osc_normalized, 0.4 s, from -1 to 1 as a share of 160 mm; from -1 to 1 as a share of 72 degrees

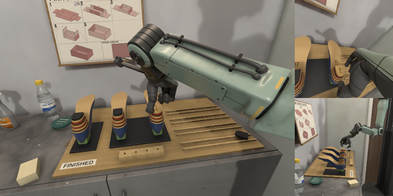R 534 47 166, 13 8 -99, 48 -88 0, 36, tips 18 18 136, 20 94 137, 8 52 89, -14 48 79. Base. Camera 144 282 423, 80 -41 -43, -47 -88 -5

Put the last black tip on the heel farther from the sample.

[-0.330, -0.573, -0.168, 0.003, 0.001, -0.383, 0.39, 0.014, -0.002, 0.004, 0.000, 0.000, 0.000, 0.000, 0.000, 0.000, 0.000, 0.000, 0.000, 0.000, 0.000, 0.000]
